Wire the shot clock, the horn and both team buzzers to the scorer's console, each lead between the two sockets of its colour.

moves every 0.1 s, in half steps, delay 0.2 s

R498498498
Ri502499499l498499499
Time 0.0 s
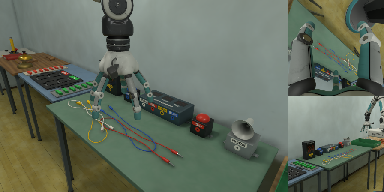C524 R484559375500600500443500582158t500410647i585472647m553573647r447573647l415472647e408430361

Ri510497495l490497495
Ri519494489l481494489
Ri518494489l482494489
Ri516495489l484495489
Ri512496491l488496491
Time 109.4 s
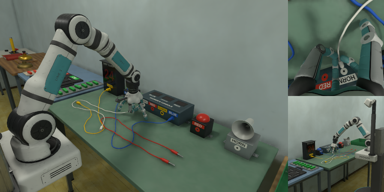C524 R489639508503598521542479588006t500495632i593470644m512514632r493506632l408470644e438516429

Ri497501501m496497497r505497496l503501501
Rt500505496i497501501m496496497r505496496l503501501
R502498500t500503498i497501501m497498498r504498497l503501501
R507500505t500502499i501500500m498499499r503499498l499500500
R513500508502500500500i503499499l497499499
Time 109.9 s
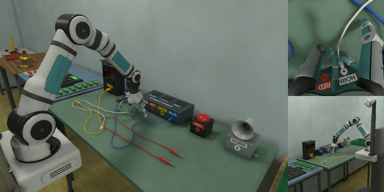C524 R489639508503598521542479588005t500496632i590471644m512514632r493506632l410471644e438516429

R518500512502500498500t500502498i504499498r504498498l496499498
R518500514i502499499m497498498r504497497l498499499
R514500512t500503497i499500500m496497498r505497497l501500501
R509500505502500500500t500504496i498501501m496497497r505496496l503501502
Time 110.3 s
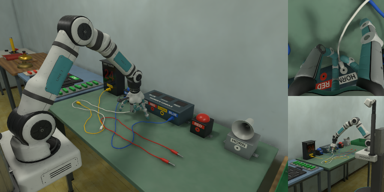C524 R492640510504597522542478588006t500496632i593470643m512514632r493506633l407470643e440518431

R504498501t500505496i497501502m496496497
Rr506496495
Ri498501501
R500498498500500500500m496496497
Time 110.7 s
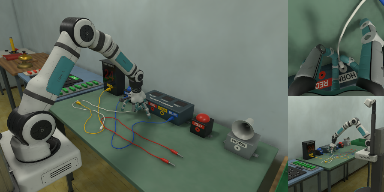C524 R493640512505597522542478588005t500496632i591470644m512514632r494506633l407469644e441518432

R502498500498500496500t500505496
R504498503495500493500
R507498505t500503497m497498498r504497497l502501501
R507498505500500498500t500502499m498499499r503499498
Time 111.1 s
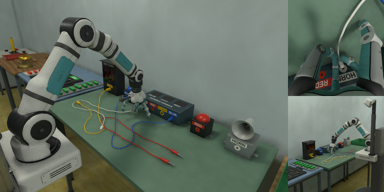C524 R494640512507598521542478588004t500496631i589471645m512514632r494506632l409470644e440519433

R506496503504500498500i503499499l499499499
R506494503509500495500i504498498r504498498l497499498
R506492503517498490500t500503497i503499499m497499498r504498497l498499499
R507492505521498487500t500504497i499500500m496498498r505497497l500501500
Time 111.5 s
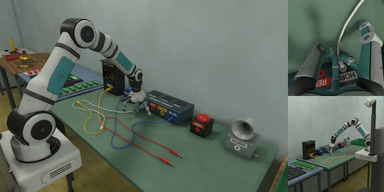C524 R495640513509597521541477588005t500495632i591471645m512513632r493505632l410470645e440519433

R504492503517498490500t500505496r505497496l502501501
R504494503509500495500m494498497r505497496
Rt500506495i499501501r506496495
Rl501500501
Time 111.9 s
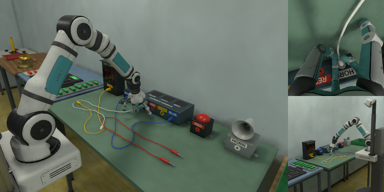C524 R495639514515594531538465585004t500495632i591470644m513512632r493505632l409471644e439516430

R500498498i499500501
hold
Rt500506496i499500500l501500500
hold
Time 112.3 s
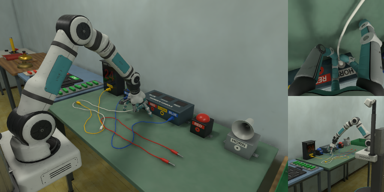C524 R495639514516593533538463585004t500496631i590471645m513511631r493505632l410471645e439516430

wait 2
R502496500502500500500t500511490i503499498m491494493r509492491l496499498
R504494501506500499500t500518482i504498498m487488487r513486483
R506492503508500497500t500521477i502499499m485485483r515483479l498499499
R509492505508500497500t500521477i499500500r516483479l501500500
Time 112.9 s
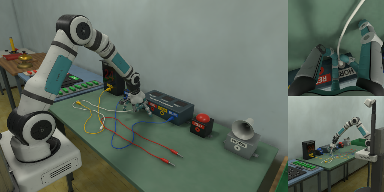C524 R495639514516593533538463585003t500496631i590471644m512511631r493505632l409471644e439516430

R511494509506500497500i498501501l502501501
R511494511506500497500i498501501l502501501
R514494512
R514494512504500499500
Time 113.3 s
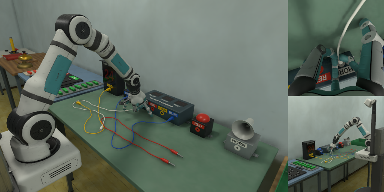C524 R496639515517591537538459583001t500497631i591470644m512509630r493504631l409471644e439516429

R513494510504500499500i499500501
Rt500522476
hold
hold
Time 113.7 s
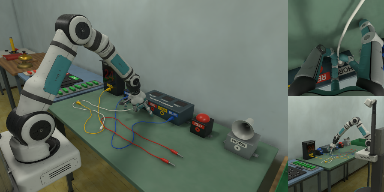C524 R496638515518590539537457582001t500496631i590471645m513507629r493503632l410471645e439516429

R511494509500508500500l501500500
R511494509502516500500
R511496511502520500500m484489486
R509496509502522498500
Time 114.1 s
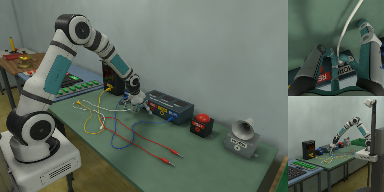C524 R497638516520590539542456580001t500497631i589471645m513506628r493503632l411471645e438516429

R509496509502522498500m484491488
R511496511502520500500m484492489
R513496510500514500500
R513496510
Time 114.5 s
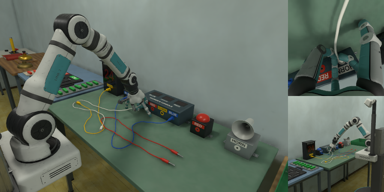C524 R497638517527589536553455572001t500497632i589471645m514504627r493503632l411471645e437516431

R516496512
R516494512502500500500
hold
Rr516485478
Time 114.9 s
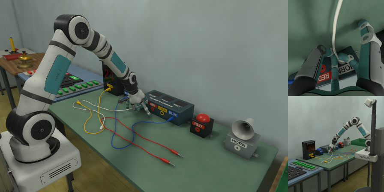C524 R498638517529589535554455571000t500497632i589471645m514502625r494501632l411471645e437516431

R513494510m483495491
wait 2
R511494507500496502500
R506494503500492502500
R504494499500490502500
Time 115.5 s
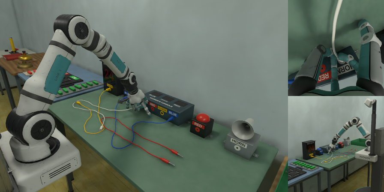C524 R498638517529589536554454571001t500497632i589471645m514502625r492501632l411471645e437516431

R499494496500490502500
R497494494498490502500t500522475
R495494493498490502500m484493490
R495494493
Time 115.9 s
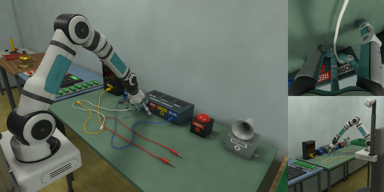C524 R498638517526589538549454574001t500497632i589471645m513503626r492501632l411471645e437515430

Rm484492489r519484477
hold
hold
R499496496t500521474r519484477
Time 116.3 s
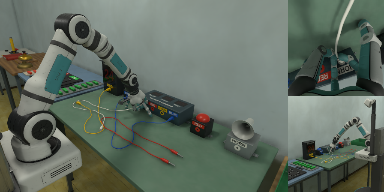C524 R497638516524589538547455576000t500498632i589471645m513504627r492502633l411471645e437515430

hold
R499496496m484492489
hold
Rt500519477i501500499m487491489r516484479l498500500
R497494494t500505489i509497495m493498496r508495489l492497496
R495494495t500484498i513496492m503510503r494513500l483494490
R495494495t500477500i517494489m508517506r490519502l483494489
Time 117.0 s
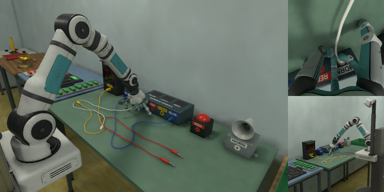C524 R497638516524589538547455576001t500498632i591470644m513504627r491502633l409470644e437515430

Rt500475502i515495489m509518506r489521501l487496491
Rt500482503i512496491m503515504r489522502l490497492
Rt500492501m499508501r491521501
Rm498503500r491521502
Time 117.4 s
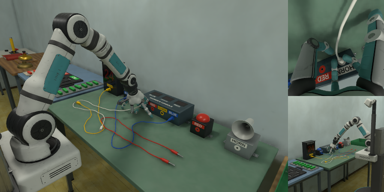C524 R496639515525589538547455576036t500472632i609464632m520522633r484514630l391464633e437515429

Rr492520502
R511492505r494519502
R508492503r496518503
R508490503r497517504
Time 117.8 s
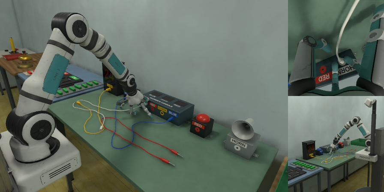C524 R495639514526588539547453575045t500469633i612463630m518525633r481522629l387463629e436514429

R508486501497496504500r497515504
R506480497495496505500r497514504
R503470492493496507500r497512504
R496456486489498511500
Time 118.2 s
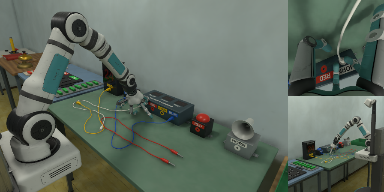C524 R495637513525589538547455575048t500470633i612463629m518525633r481529632l387463629e436513427

R491446477488500514500r498507503
R485440462489502511500r499503502
R487446443491510511500r502493500
R500462423493524511500r503488498
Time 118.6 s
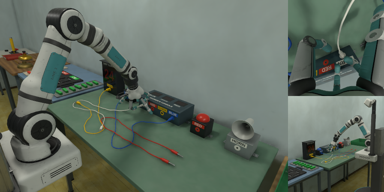C524 R493627508518593532551464578053t500470633i612463629m518525633r479537635l387463629e433509422

R514484405495538511500
R525498394495548511500r502493498
R530506387496552513500
R530508387496552513500
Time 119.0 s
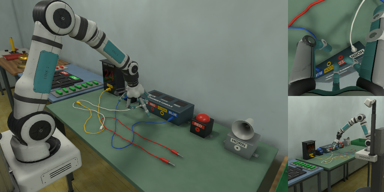C524 R496623489517595524572471563046t500470633i612463629m518525633r482526633l387463629e429505412

R530506389496552513500
R530506389496552513500
R530506389496552513500
R532506387496552513500
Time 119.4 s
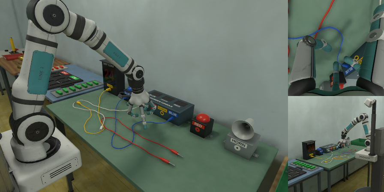C524 R502625466515598515593480532045t500469633i612463629m518525633r482525633l387463629e429503405

R532506387494552513500
R530506389493552511500
R530506389493552511500
R532508387496554513500
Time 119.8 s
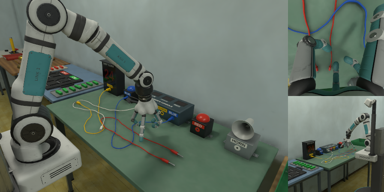C524 R509626442510599507599490494045t500469633i612463629m518525633r482525633l387463629e431503400

R533508391496552513500
R528508400495546511500
R522512419495538509500
R514516450497524504500
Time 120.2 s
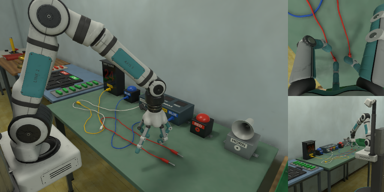C524 R516628419502600502591499458045t500469633i612463629m518525633r482525633l387463629e436504396

R505516475498512502500
R501512492
R500508498
hold
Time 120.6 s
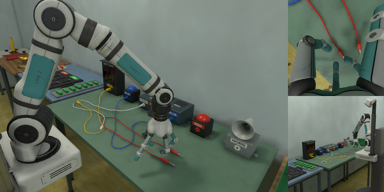C524 R518632411500600501585500447045t500469633i612463629m518525633r482525633l387463629e440505395

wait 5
R498500500
hold
hold
R500498500
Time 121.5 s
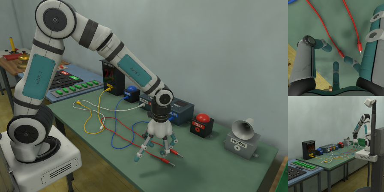C524 R518632412500600500585500447045t500469633i612463629m518525633r482525633l387463629e440506395

hold
R498504498500498500500
R498512498500494500500
R498524498500490500500
R498534498500486500500
R498540498500484500500
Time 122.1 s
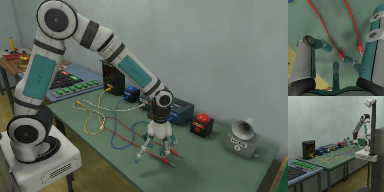C524 R518635412500600500587500451045t500469633i612463629m518525633r482525633l387463629e442506395

R498538500500486500500
R498530500500490500500
R498520498
R498512498
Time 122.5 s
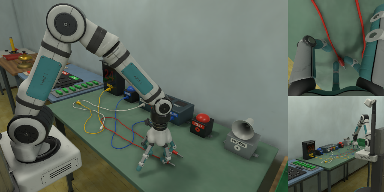C524 R518643412500600500591500460045t500469633i612463629m518525633r482525633l387463629e447509397

R498506498
hold
hold
Rm498498500r502498500
Rt500503500m497496500r503496500
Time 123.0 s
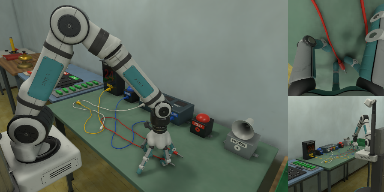C524 R517645412500600500592500460045t500470633i612463629m518525632r482524633l387463629e448509397

hold
Rm497496500r503496500
Rt500503500m497496500r503496500
Rt500505500m497496500r503496500
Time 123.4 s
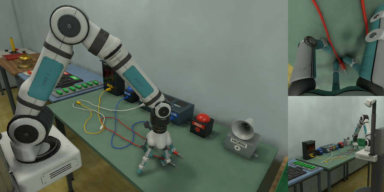C524 R517645412500600500592500460038t500472632i612463629m515521632r485521632l387463629e448509397

Rt500505500m497496500r503496500
Rt500504500m497496500r503496500
Rt500504500m497496500r503496500
Rt500504500m497496500r503496500
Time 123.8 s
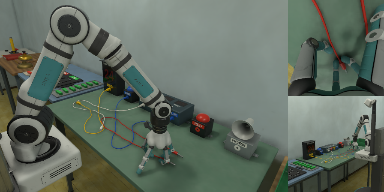C524 R517645412500600500592500460027t500477632i612463629m512517632r488517632l387463629e448509397

Rt500504500m501501500r503496500
Rt500505500r503496500
Rt500505500r503496500
Rt500505500r503496500
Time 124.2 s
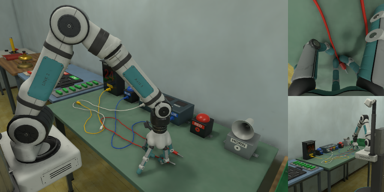C524 R517645412500600500592500460019t500481633i612463629m511515632r491512633l387463629e448509397

R500500500t500505500r503496500
Rt500505500r503496500
Rt500505500r503496500
Rt500505500r504496502
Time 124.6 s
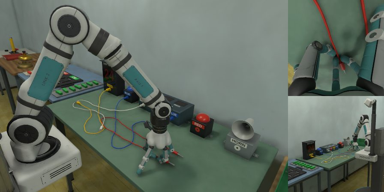C524 R517645412500600500592500460013t500488633i612463629m512516632r494508633l387463629e448509397

Rt500505500r504496502
Rt500505500r504496501
Rt500506499r504496500
Rt500507499
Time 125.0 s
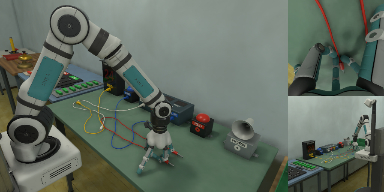C524 R518645412500600500592500460007t500492634i612463629m513516632r496504634l387463629e448509397

Rt500507498
Rt500505496i499500500m498498499
Rt500506494i497501502m497497498r504494496l502501502
Ri495502505l504501504
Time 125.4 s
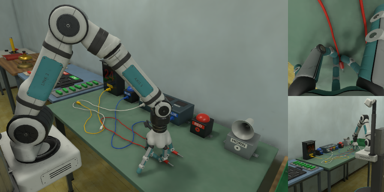C524 R517644412500600500592500460006t500494636i612463629m513516633r497505636l387463629e448509397

Rl505502504
Ri495502504
R498504500i497501502l502501502
R498500500i499500501
